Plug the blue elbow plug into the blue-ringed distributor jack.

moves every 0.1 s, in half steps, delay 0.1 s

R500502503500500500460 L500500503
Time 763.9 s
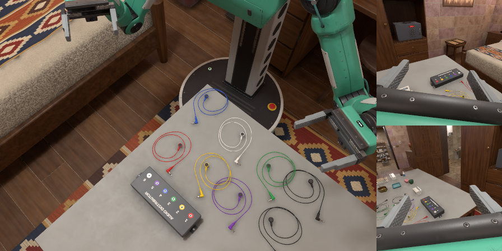C563 R444656398523507403403493476110e445735494 L572665324405509471473518594110e643734394

R513512500506500501460
R532532498511502501460
R555552495520504502460
R571568492528504503462
R578574489531504503500
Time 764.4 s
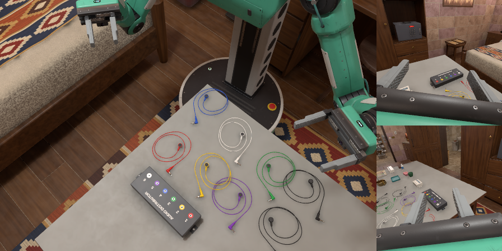C563 R453664397521518404403494478039e446736495 L572665324405509471473518595110e643734394

R579578490532504505500e518506478
R581578492532504505500
R581576492534504504500
R581576492532504502500
R581576492532502502500
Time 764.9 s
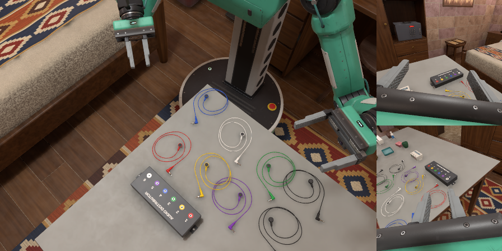C563 R474684394516546413402497481032e451738491 L572665324405509471473518595110e643734394

R581576492532502505500
R579576493532504505500e495482458
R577576494534504504500e463462458
R570576495537504504500e452448449
R565574494534504504500e456444445
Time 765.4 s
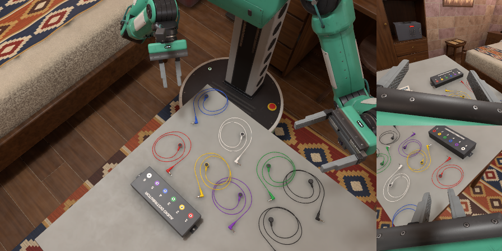C563 R495705391511571430401499484032e452736482 L572665324405509471473518595110e643734394

R559576494530504502500e462446449
R548584490524502501500e462448459
R533594487521502501500e468456472
R518588488518502501500e487480484
R508570491514500499500
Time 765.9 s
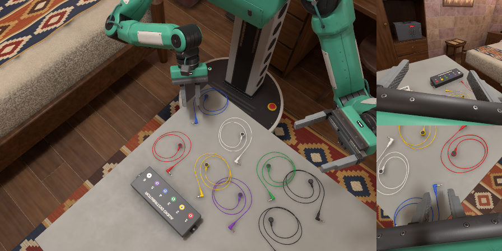C563 R507727387506586449401499488032e442723471 L572665324405509471473518595110e643734394

R503544495507500499500
R499518498503500500500
hold
hold
hold
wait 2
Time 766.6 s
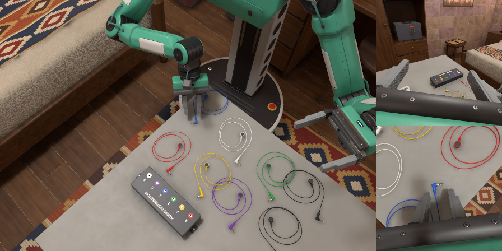C563 R508735386506588453401500488032e443724470 L572665324405509471473518595110e643734394

R500502503
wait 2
R500502503500500500484
R507508502
R511516501
R513520500499498498500
R512522498
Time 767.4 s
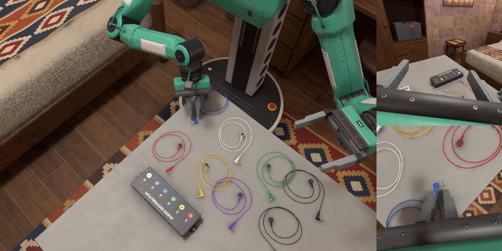C563 R510737386506588454401500488016e444724470 L572665324405509471473518595110e643734394

R506520498
R503518497
R502514499
R501510502
R500506503
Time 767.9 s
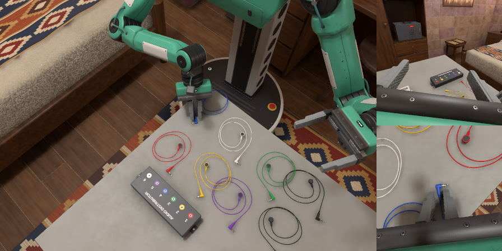C563 R511741385507588453401500487016e445726472 L572665324405509471473518595110e643734394

R500504503
hold
R498504501500500500484
hold
hold
hold
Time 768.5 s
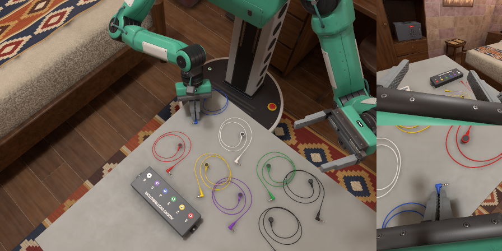C563 R511741385506588453401500487003e445726472 L571665324405509471473518595110e643734394

hold
hold
R501488502499504498500 L482512499506504495460
R502470499497508497500 L458526495514508489460
R497452487493512495500 L440536492522510482460
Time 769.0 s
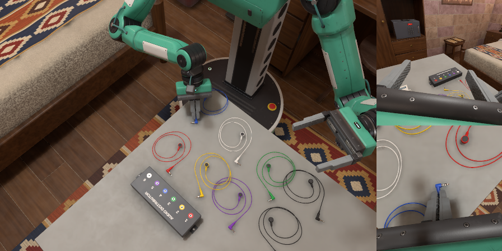C563 R511740385506588452401501489003e445726472 L569667324404512473475516596093e643734393

R492448478489516493500 L427542492525512480460
R490462472487522493500 L423548490527514479462
R490478465484526490500 L423548490528516477500
R489486458483530488500 L423546490528516477500
R485488453483530488500e512498486 L423546490527514476500e466460432
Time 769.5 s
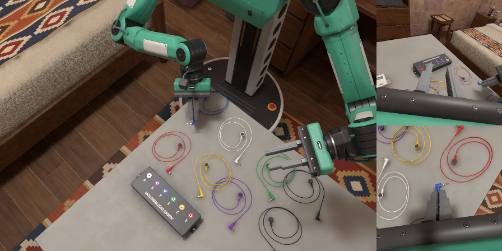C563 R509730377503582442401508507003e448726468 L549679320407535491489496599026e645724380

R484490448484530490500e498482478 L424544492527514476500
R483490447484530490500e494476474 L423544493528514477500
R483492447483530488500e494476474 L424544492527514479500
R486492447481528489500e492472471 L424544492527514479500
R486490447481528489500e477448459 L424542492528514477500
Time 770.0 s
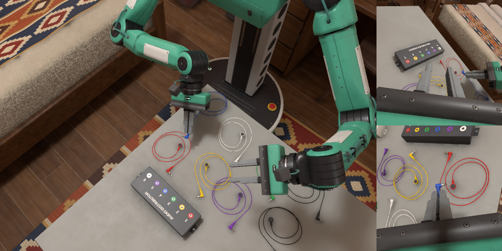C563 R505727362493573432408521532003e449723463 L529691317416553514499472596026e632715364

R483490447483528488500e463420448 L424542492528514477500
R480490447483530488500e462404443 L424542492527514479500
R482492448484530490500e475404443 L427540495527514479500
R484490448486528488500e488408443 L433538497528514477500
R486490450484528487500e497414446 L440536499525514477500
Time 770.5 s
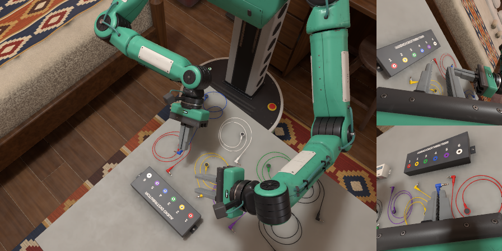C563 R500725347479562425422536551003e442703450 L509702314432561540503447585026e608709353

R483490450483530488500e508422450 L444534504522512480500
R481490451483530488500e519434454 L449532510519510485500
R483490450483530488500e526444456 L455536521516508487500
R485492453486528488500e532456459 L460538530513508487500
R487494462488522492500e529470469 L469532532510506490500
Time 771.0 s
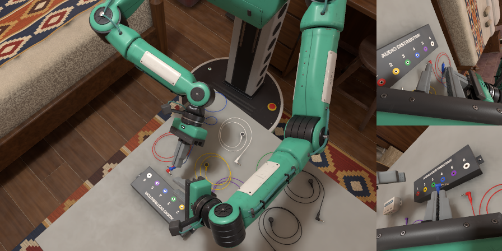C563 R495722333465553423443553563003e445684437 L495712316447561559501431573026e587703350

R490494475491516495500e522482480 L481522528508504494500
R494496489495510497500e514492489 L491514517
R499498498e506496495
L500500503
hold
hold
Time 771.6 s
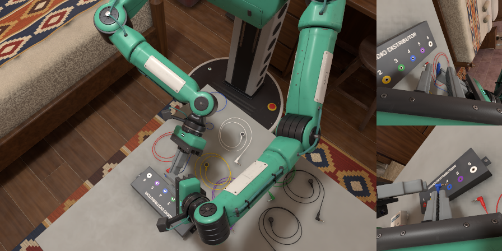C563 R493721327459551424452558565003e449680432 L491716321451560563501428569026e582704352

hold
L501500504
hold
L499500506
hold
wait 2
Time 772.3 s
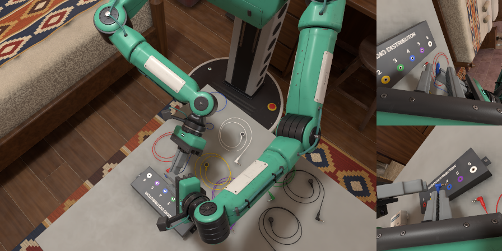C563 R493721327459551424452558565003e449680432 L491716321451560563501428569026e582704352

L497504505502498499494
L492508509
L490512513503498500500
L488514514503498500500
L488514514
L490512516
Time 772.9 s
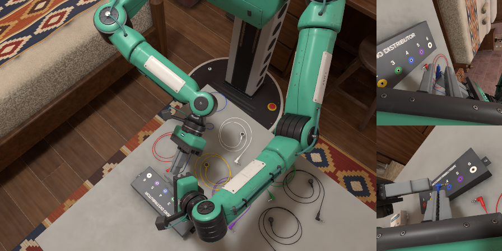C563 R493721327459551424452558565003e449680432 L490718323450559564499426568020e582706353

L493508513
L495506509
L497504505
hold
L501502504
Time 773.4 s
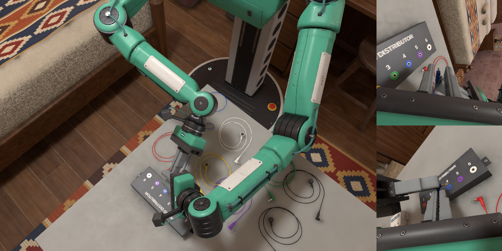C563 R493721327459551424452558565003e449680432 L488720325450559563499426568020e581707354

L501500504500500500480
L500500503
hold
hold
hold
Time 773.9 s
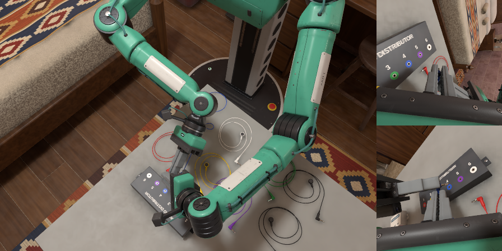C563 R493721327459551424452558565003e449680432 L487720325450559564499426567007e581708354

hold
R500500503500500500515
hold
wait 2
R505496509e499490498
R512488521e493468495
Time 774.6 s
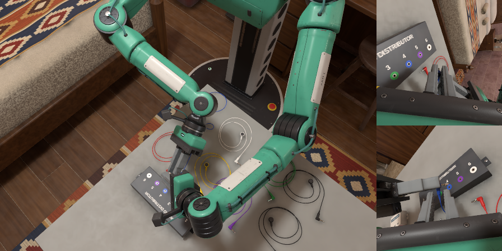C563 R493721327459551424452558566018e449680432 L487720325450559564499426568007e581708354

R516478536e489448493
R518470547e486438496
R517464563499500498522e480450503 L501500502496502498500
R512460582e467466516 L501502502488504494500
R505462583500500500500e465474520 L500500500478508489500
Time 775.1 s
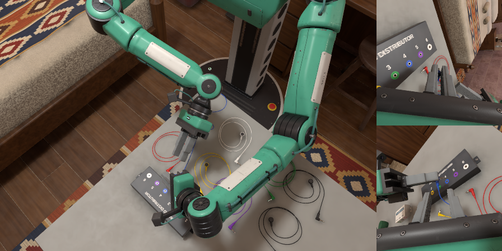C563 R498714340459551424452559565039e446669432 L488721325451561563499428569007e581707354

R501468568 L502498499473512486500
R499480544 L505500496469514484500
R501494520 L503500495468514482500
R499500506 L503498495468514482500
L503498495466514483500
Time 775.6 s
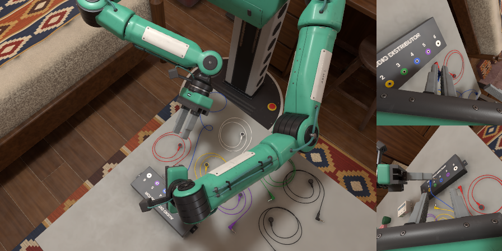C563 R498708352459551424452559565040e440665436 L488720324468581549499448586007e579701351

L503500495468514485500
L503500495469514484500
L502504493468512482500
L502504493466512483500
L502510493469514484500
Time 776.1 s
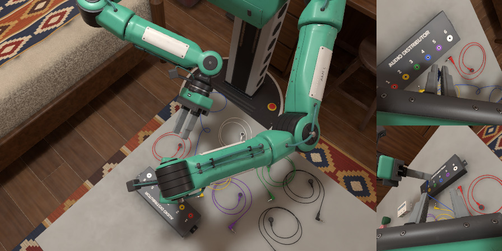C563 R498708352459551424452559565040e440665436 L489721321486596525504476597007e577695348

L502518493469514484500
L501524492470512485500
L501522494477510488500
L502514499487506493500
hold
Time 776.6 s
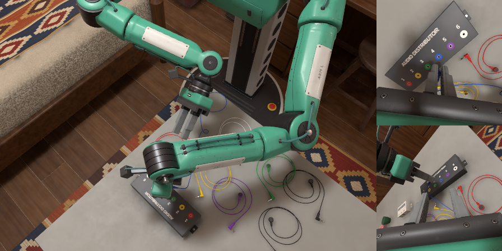C563 R498708352459551424452559565040e440665436 L489725319500600501514499599007e576693348

L500502503
hold
L500500503
L500502503
L497506503
L493510503
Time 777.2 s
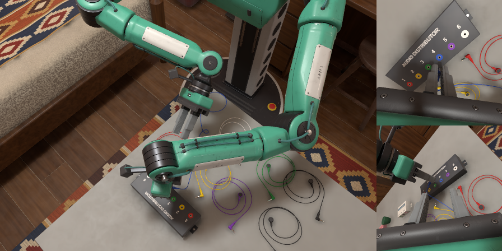C563 R498708352459551424452559565040e440665436 L489726319500600500514500599007e575693348

L490512503
L488512502
L487512503
L488510504
L493510503
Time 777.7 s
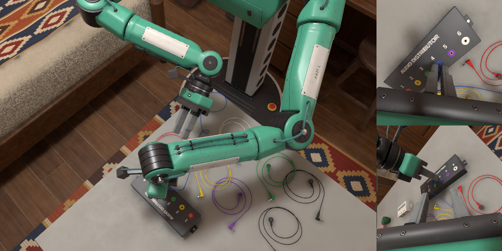C563 R498708352459551424452559565040e440665436 L486729319500600500514500599007e573694349

L496508501
L498508501
L500506503
L500506503
L500506503
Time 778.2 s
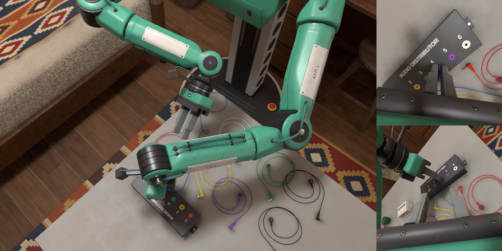C563 R498708352459551424452559565040e440665436 L486731319500600500514500599007e572694349

L500508503
hold
L500504503
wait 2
L500504503
L500508503
L500512503
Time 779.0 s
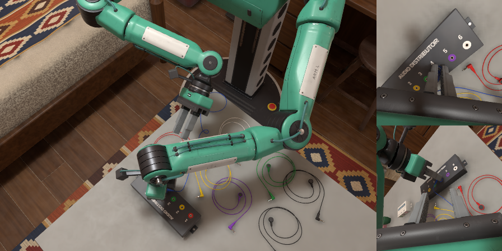C563 R498708352459551424452559565040e440665436 L486732319500600500514500599007e572695350

L500514503
L500514503
L500516503
L500518503
L500520503
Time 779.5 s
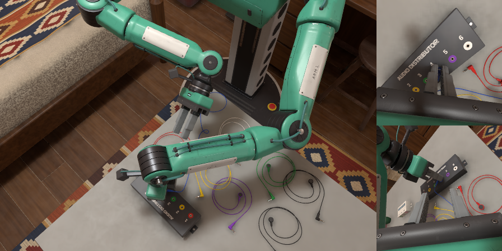C563 R498708352459551424452559565040e440665436 L486734319500600500514500599007e572695350

L500520503
hold
hold
hold
L500506503500500500500e500494497
L500500503
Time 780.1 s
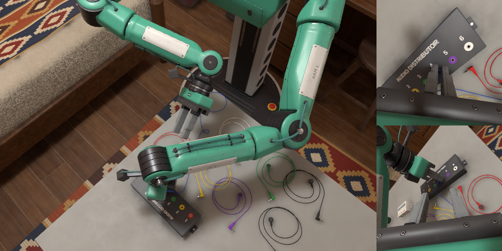C563 R498708352459551424452559565040e440665436 L486735319500600500514500599007e572696350

L500498503
hold
hold
L500500503500500500517
L500498503
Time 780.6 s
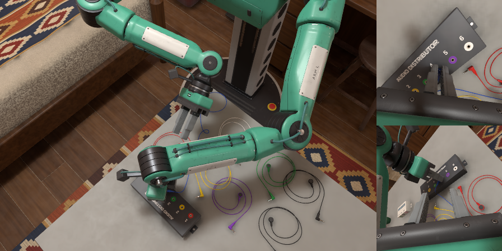C563 R498708352459551424452559565040e440665436 L486735319500600500514500599007e572695350

L500486503
L500472503498500501521
L504458505
L508452509497500503500
L510454512488500510500
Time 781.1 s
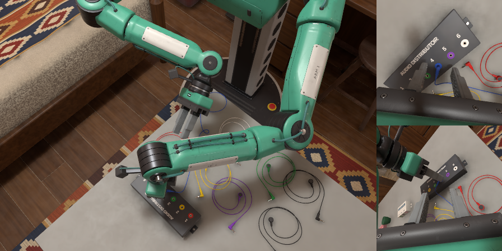C563 R498708352459551424452559565040e440665436 L486728319500600499514501599045e572694349

L513458516479500519500
L517462517476500522500
L519462521476500522500e558506492
L518462522476500524500e558504492
L518462522478500523500
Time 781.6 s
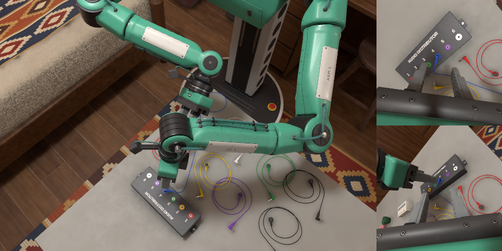C563 R498708352459551424452559565040e440665436 L490717323484597482512520597045e585695347

L514468517481500518500
R500500503 L510478512487500513500
L505490509493500508500
hold
hold
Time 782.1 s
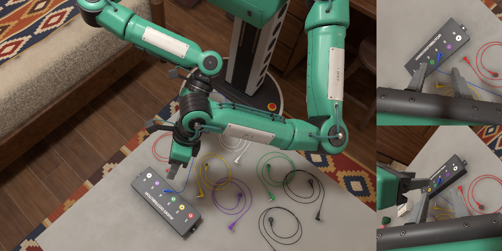C563 R498708352459551424452559565040e440665436 L493710327470590468508536593045e595697346

hold
hold
hold
hold
hold
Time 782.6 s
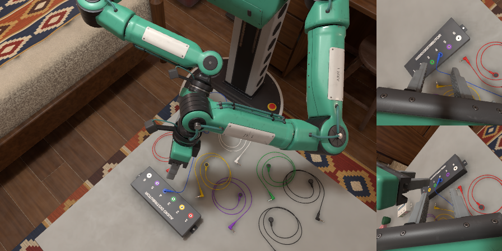C563 R498708352459551424452559565040e440665436 L493710326470590468508535593045e596697346

hold
hold
hold
hold
hold
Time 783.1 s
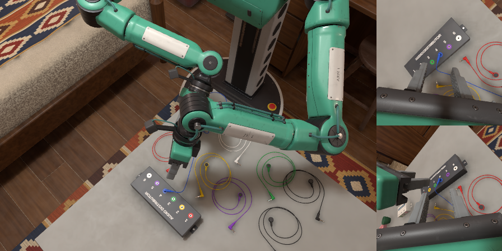C563 R498708352459551424452559565040e440665436 L493710326470590468508535593045e596697346

done
